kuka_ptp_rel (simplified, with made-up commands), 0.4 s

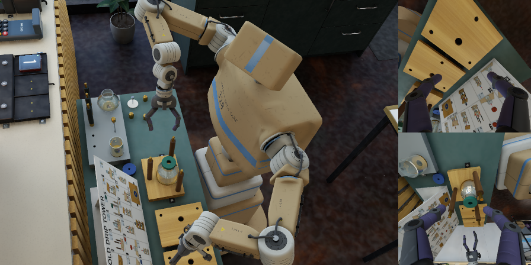R joints 112 30 -100 132 -59 3 29, 312 -93 216, 10 36 -93, -97 26 0, 73, tips 0 -45 146, 0 45 147. L joints 108 57 -123 111 -59 2 -1, 379 345 107, 10 -14 -98, 80 60 0, 90, tips 0 53 146, 0 -53 146. Torso joints 466. Base. Camera 614 665 1436, -29 -47 -83, -93 35 13

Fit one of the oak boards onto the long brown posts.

R: PTP_REL {A1 12.30, A2 6.17, A3 -1.00, A4 -3.38, A5 -8.63, A6 19.29, A7 -14.40}
R: GRIP(73.3)
L: PTP_REL {A1 -4.60, A2 4.84, A3 1.88, A4 1.32, A5 0.08, A6 -6.37, A7 12.70}
L: GRIP(89.8)
SET_torso({t1 -2.5})
